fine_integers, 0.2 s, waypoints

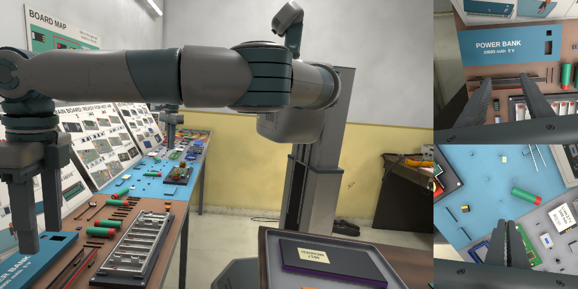R 493 -264 75, 0 -1 -100, 60 -80 1, 5. L 727 482 96, 0 0 -100, -17 -99 0, 50. Base. Camera 533 894 352, -22 -95 -21, -97 21 7
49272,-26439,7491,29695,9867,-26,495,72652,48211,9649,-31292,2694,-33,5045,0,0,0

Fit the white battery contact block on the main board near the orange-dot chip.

46578,-18880,7412,31122,4032,-69,0,72650,48214,9645,-31298,2695,-36,5045,13,-8,-1
